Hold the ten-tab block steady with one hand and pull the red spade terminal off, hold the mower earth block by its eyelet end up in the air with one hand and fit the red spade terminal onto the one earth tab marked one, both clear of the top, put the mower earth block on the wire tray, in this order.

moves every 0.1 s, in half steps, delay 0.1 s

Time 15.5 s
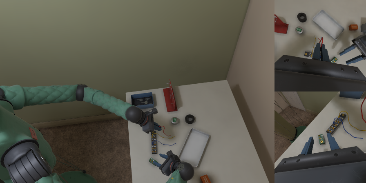C553 R497838384438557553565500576046e442821266 L505814420562579500501500400004e376811494

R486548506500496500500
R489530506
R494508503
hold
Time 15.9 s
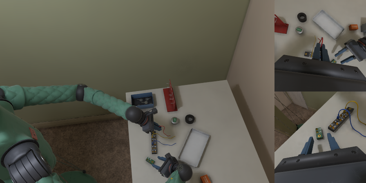C553 R495847385435557551562500579046e441824268 L505814420562579500501500400004e377812494

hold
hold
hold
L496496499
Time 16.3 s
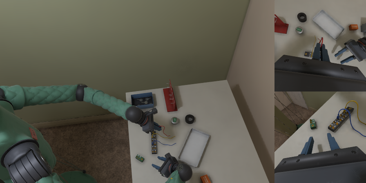C553 R495847385436557551562500579046e441824268 L505814420562579500501500400004e377812494

hold
hold
hold
R468498510500498500500
R437498519500496500500
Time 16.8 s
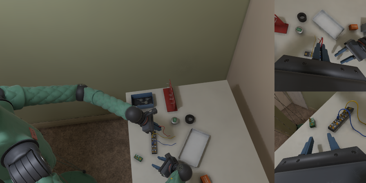C553 R495847385436557551562500579046e441824267 L505814420562579500501500400004e377812494

R417496525500496500500e473520502
R417494525500496500500e475520503 L497496500
R425496522500494500500e479516504
R445498516e487512504
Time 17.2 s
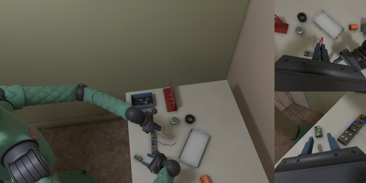C553 R478847390434557548559500581046e436827266 L504814420562579500501500400004e376811494

R469498509e494508506
hold
R497496500
hold
R496500501
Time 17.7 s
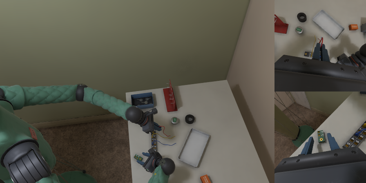C553 R473847392433557548558500581046e433828266 L505814420562579500501500400004e377811493

R487516507
R479532513500500497500
R475532514
R478520514
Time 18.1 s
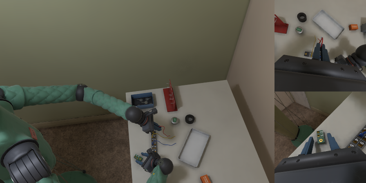C553 R470852394434558548558500581046e432830266 L505814420562579500501500400004e377811493

R486508509
R493500504
hold
R497496500500500500460
R497496500500500500460
